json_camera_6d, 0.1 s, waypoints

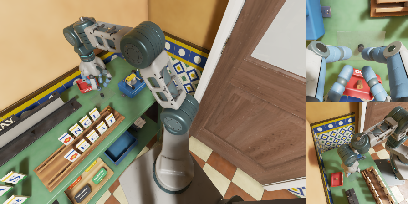R -268 -90 733, 0 59 81, -100 7 -5, 31, tips 0 -26 156, 24 0 156, 0 25 156, -23 0 156. Base. Camera 636, 0 -59 -81
{"arm": {"position": [-0.268, -0.090, 0.733], "rotation": [0.087, 0.807, -0.584, -0.996, 0.073, -0.047], "gripper": 0.031, "thumb": [0.000, -0.026, 0.156], "index": [0.024, 0.000, 0.156], "middle": [0.000, 0.025, 0.156], "ring": [-0.023, 0.000, 0.156]}, "base": [0.000, 0.000, 0.000]}

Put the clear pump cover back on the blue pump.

{"arm": {"position": [-0.281, -0.063, 0.762], "rotation": [0.070, 0.809, -0.584, -0.998, 0.058, -0.039], "gripper": 0.029, "thumb": [0.000, -0.023, 0.156], "index": [0.019, 0.000, 0.155], "middle": [0.000, 0.020, 0.154], "ring": [-0.017, 0.000, 0.155]}, "base": [0.000, 0.000, 0.000]}
